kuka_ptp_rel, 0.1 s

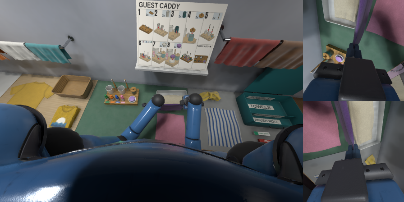R joints 1 -5 120 2 -96 -95, 465 -216 182, 33 3 -94, 94 7 33, 4. L joints -38 4 109 -14 -99 -51, 447 -7 182, 34 3 -94, -94 -7 -34, 4. Torso joints 794. Base. Camera 95 4 901, 47 3 -88, 7 -100 0

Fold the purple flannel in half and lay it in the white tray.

R: PTP_REL {A1 1.46, A2 1.13, A3 -1.63, A4 0.64, A5 1.87, A6 -1.44}
R: GRIP(3.9)
L: PTP_REL {A1 -0.37, A2 1.78, A3 -2.57, A4 -0.92, A5 1.56, A6 0.47}
L: GRIP(1.4)
